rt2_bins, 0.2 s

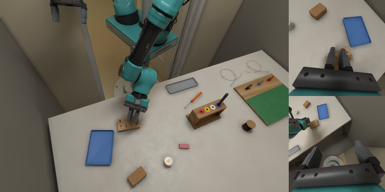R 531 170 351, 42 46 -79, 75 -67 1, 94. L 530 553 82, 65 36 -66, 49 -87 0, 14. Camera 730 805 739, -40 -39 -83, -75 66 6

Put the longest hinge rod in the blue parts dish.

0 128 128 128 128 128 128 0 133 130 120 129 127 128 216
